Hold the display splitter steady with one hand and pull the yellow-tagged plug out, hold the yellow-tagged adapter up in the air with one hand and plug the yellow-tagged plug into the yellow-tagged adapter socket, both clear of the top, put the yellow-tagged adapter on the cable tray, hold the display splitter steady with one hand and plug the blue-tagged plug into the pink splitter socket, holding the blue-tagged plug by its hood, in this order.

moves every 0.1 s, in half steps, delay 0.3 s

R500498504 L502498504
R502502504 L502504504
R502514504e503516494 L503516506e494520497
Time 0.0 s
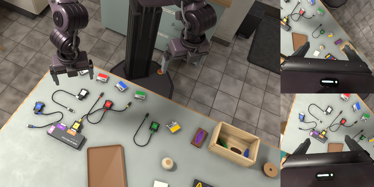C560 R460702376500600500596500527110e431610442 L550673375500600500596500527110e590601442

R502530504e504532496 L503530506e494536499
R500542502e503542494 L502544504e494546497
R500546502e501544492 L502550504e497548494
R500542504e501542494 L502544504e496546496
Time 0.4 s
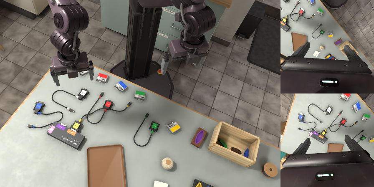C560 R460705376500600500596500527110e431612441 L550675375500600500596500527110e590603442

R502540504e504540496 L502540504e494546497
R502536504e504538496 L501538506e492544499
R500538504e504540496 L503538506e492544499
R500538504e504540496 L502538504e492546499
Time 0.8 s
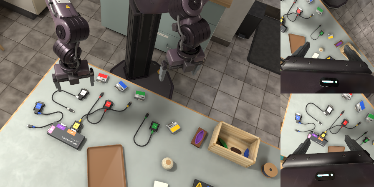C560 R460715376500600501596500527110e430621441 L551686375500600500596500527110e591612441

R500538502e503540494 L502540504e492546497
R502536502e504538496 L500538504e492544499
R502528504e504536498 L500530504e488540501
R500512504e504524500 L502514504e486528503
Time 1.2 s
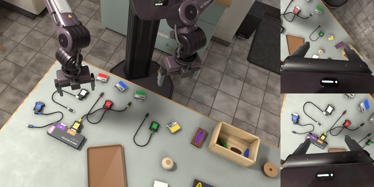C560 R460724376500600500596500527110e430630441 L551695375500600500596500527110e591621441

hold
hold
R502500504
hold
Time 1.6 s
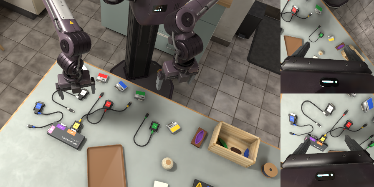C560 R460729376500600500596500527110e431637442 L550700375500600500596500527110e590629442

R500500502500500500478 L502502504500500500460
R495506494498496500500 L499498506498504500460
R489516485498488500500 L495492509494508499460
R473532466496474498500 L489484513488518497460
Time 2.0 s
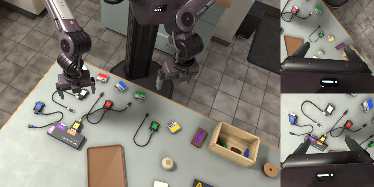C560 R460730376500600500596500527110e431637442 L551700375500600500596500527110e590629442

R459550446490462497500 L481478516484530498467e516472521
R446562433485450491500 L472470521478540498500e525466528
R435568430481438488500 L464464525472548501500e535468531
R434562440478436484500 L460462526470552503500e541472530
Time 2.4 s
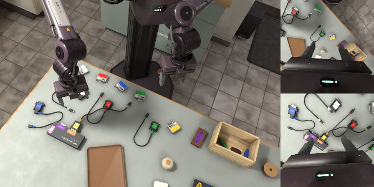C560 R455735370501600498591500540088e431638439 L548697376501600494599500516070e592626443

R442548455478438478500 L462462526472550505500
R453530472480448478500 L468468523476542506500
R467518487484462483500 L476476518482530506500
R481508494491478489500 L487486511490518505500
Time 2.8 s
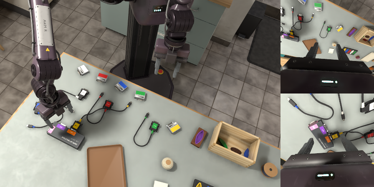C560 R440750355519597488560499580088e430648433 L539689382493596472597500476056e602618452

R492502499495490494500 L495492507496510502500
R498500502498496498500
hold
hold
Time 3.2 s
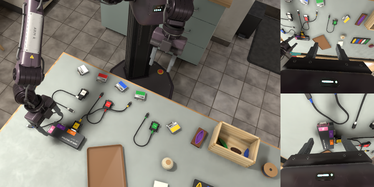C560 R435753352530594486544500590088e429651432 L535686384485592465592500461056e607616454

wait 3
R502496504
R503494506 L505498506
hold
R503496506
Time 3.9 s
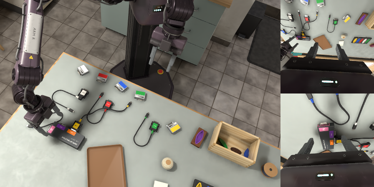C560 R435754352531594486543500590088e429652432 L535685384485593465592500460056e608616454

hold
hold
R504506502
R508516499
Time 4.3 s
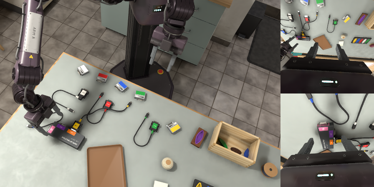C560 R435753353531594485543500590088e429652433 L535685384485593465592500460056e608616454

R512530499
R516540497
R516546497498500498500
R516542497498500498460
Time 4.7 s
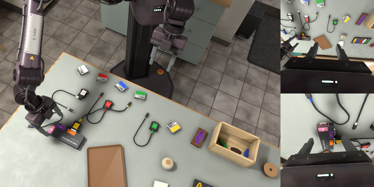C560 R436755352531594486543500590088e429652432 L535685384485593465592500460056e608616454

R512528499500500500460
R508514499500500500460
hold
R502498502498500500500
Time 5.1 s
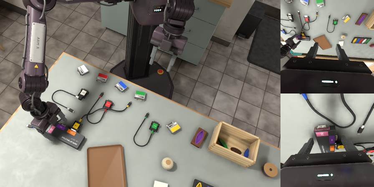C560 R439765351531594485543500591088e430657428 L535685384485593465592500460056e608616454

R500496504498500500460
R500496504500500500460
R500496504500500500490
R500496504500500500490
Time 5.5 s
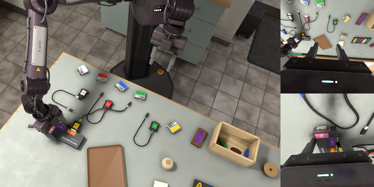C560 R440768350531594485543500590067e431658427 L535685384485593465592500460056e608616454

R502496504500500500490
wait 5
R500486502 L500498504498502500500
R500470504 L499496506498504500500
R503446506 L497492508496506502500
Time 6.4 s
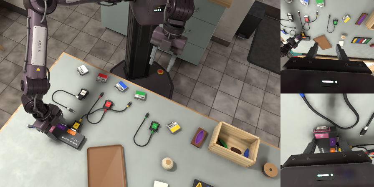C560 R440768350531594485543500590066e430658427 L535685384485593465592500460056e608616454

R503424510 L493490511494510505500
R507400515 L491488513492514505500
R512386523e496450539 L489486513490516505500
R515380531500500500500e498446544 L487484513490518505500
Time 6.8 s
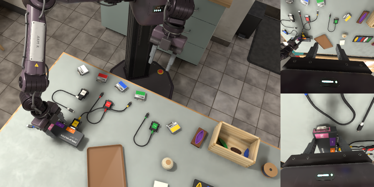C560 R440760351531594485543500590066e430656429 L534684385482592464590500457056e609616455

R515380537e500448546 L485484511492518505500
R522384544e501450552 L485488511492516505500
R531390549e503454554 L485492509492516505500
R549408548500504500500e503466550 L486500505494514505500
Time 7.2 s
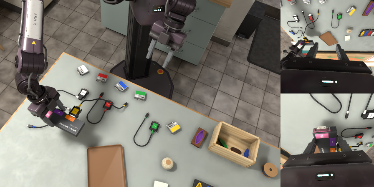C560 R442736355531594485543501590066e428645439 L531682387474588461584500445056e613616456

R568428540500508500500 L486510499494510505500
R591452530502512498500 L485524491
R609472522502516498500 L483536486498502502500
R616484515500518498500 L480544480e475514474
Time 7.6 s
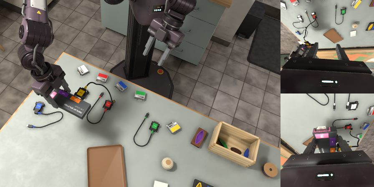C560 R452714366530594483546501589066e427635454 L527681388467585460577500436056e616618455

R618488513500518498500 L484544479
R612490514500516498500 L484542483
R602492513500514498500 L487536487
R579492511498512498500 L491526491
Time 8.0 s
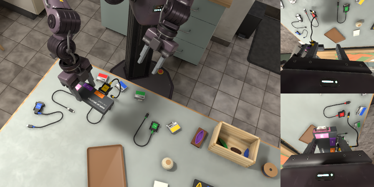C560 R474710368528594481556501583066e427636454 L523689383466585460576500435056e613620451

R555492509498508498500 L493518495
R529494505 L496510498
R510496503
R502496502
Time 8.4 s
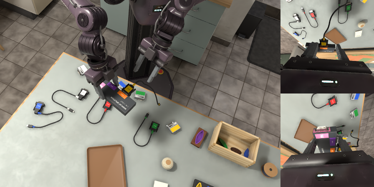C560 R493709370525594477564501577066e430634448 L521697380466585460576500435056e609623447

hold
hold
hold
hold
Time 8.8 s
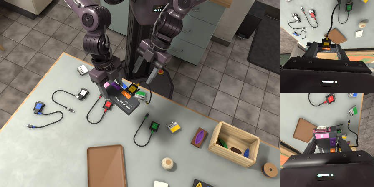C560 R495709370526594477565501576066e432633446 L520698380466585459576500435056e609624446

hold
hold
hold
hold
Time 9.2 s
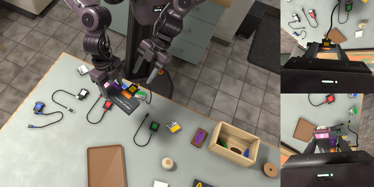C560 R495709370526594477565501576066e432633446 L520698380465585459576500435056e609624446

hold
hold
hold
hold
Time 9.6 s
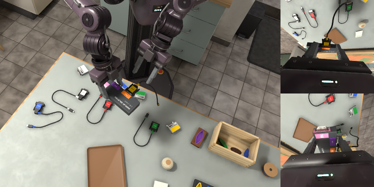C560 R495709370526594477565501576066e432633446 L520698380466585459576500435056e609624446

hold
hold
hold
hold
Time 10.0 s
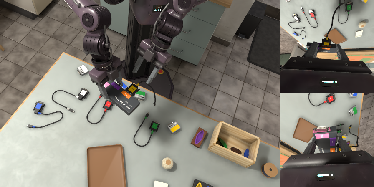C560 R495709370526594477565501576066e432633446 L520698380466585459576500435056e609624446

hold
hold
hold
hold
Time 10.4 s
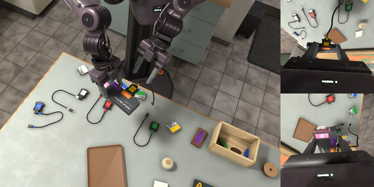C560 R495709370526594477565501576066e432633446 L520698380466585459576500435056e609624446

L500500502
L498506500
L494514497
L489528489
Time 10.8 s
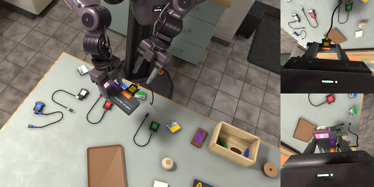C560 R495709370526594477565501576066e432633446 L520698380465585459576500435056e609624446

L483538486e474520480
L482538484e472520481
L485534485500500502460e476520482
L491522493500500502460e485516487
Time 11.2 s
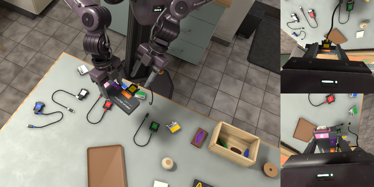C560 R495709370526594477565501576066e432633446 L518703377466585460576500435056e607626444

L498508500500500500460e491510493
L500500502
hold
hold
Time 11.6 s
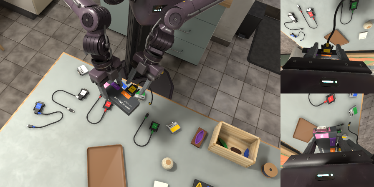C560 R495709370526594477565501576066e432633446 L515709374465585460576501435056e602630441

L502498504500500500460
L502498504500500500462
hold
L503498506
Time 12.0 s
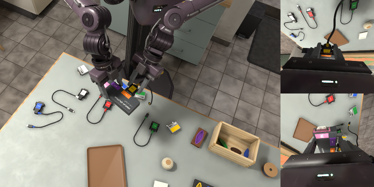C560 R495709370526594477565501576066e432633446 L515710374465585460576501435037e602630440

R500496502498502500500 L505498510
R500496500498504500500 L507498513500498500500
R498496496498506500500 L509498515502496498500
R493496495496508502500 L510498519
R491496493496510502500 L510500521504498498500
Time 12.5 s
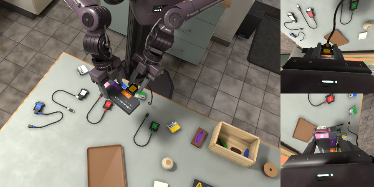C560 R496709370526594478564500577066e432633446 L515710375465585459577501436037e602630440

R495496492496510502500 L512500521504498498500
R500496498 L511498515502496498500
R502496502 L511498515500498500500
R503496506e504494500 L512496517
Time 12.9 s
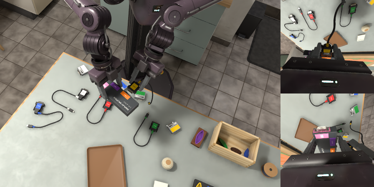C560 R495709369525594476567502574066e432633446 L516710377468586460578501438037e603629441

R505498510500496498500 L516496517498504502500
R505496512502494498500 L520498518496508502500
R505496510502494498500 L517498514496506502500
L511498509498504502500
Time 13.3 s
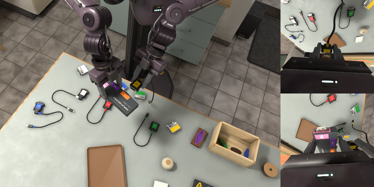C560 R495709369524594475568502574066e432632446 L519710380468586460579501438037e605628442

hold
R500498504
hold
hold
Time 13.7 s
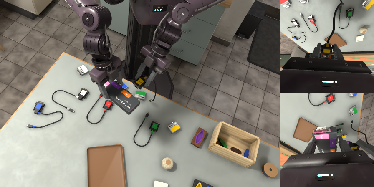C560 R495709370526594477565501576066e432632447 L522710382465585460576501435037e611628443

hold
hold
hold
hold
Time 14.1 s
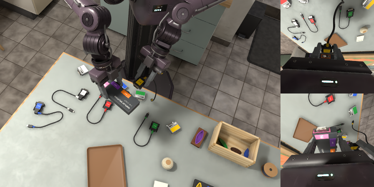C560 R495709370526594477565500576066e432632447 L521710382465585460576501435037e611628443

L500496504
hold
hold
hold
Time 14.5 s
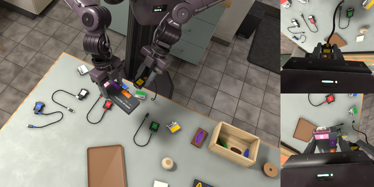C560 R495709370526594477565501576066e432632447 L521710382465585460576501435037e611628443

hold
L502498502
hold
hold
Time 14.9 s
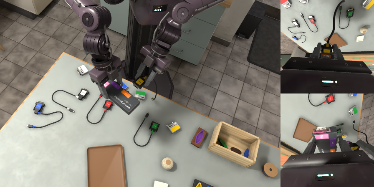C560 R495709370526594477565501576066e432632447 L521709382465585460576501435037e611628443

R494502499500498500500 L515498507
R481512494 L531498509500504500500e523496510
R464526485500494498500 L557498511500506500500e548496518
R448538477498492500500 L582498512500508500500e571500526
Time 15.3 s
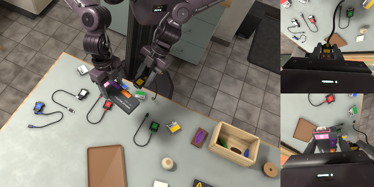C560 R495709370526594477565501576066e432632447 L522709382465585460576501435037e611628443

R431550468498490500500 L602498517500512500500e588506536
R418560463498488500500 L614500517500514500500e595510547
R412566462500488500500 L618500519500514500500e592512556
R410566462500488500500 L618498521500514498500e584516560
